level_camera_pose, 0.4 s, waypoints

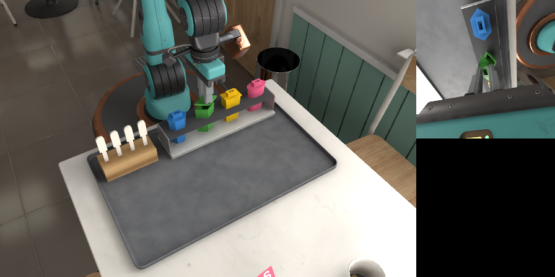R -18 626 727, 0 100 -1, -51 1 86, 14. Camera 770, -1 73 68, 100 2 0
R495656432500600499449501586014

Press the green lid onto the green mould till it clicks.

R495658434500600500450500587008
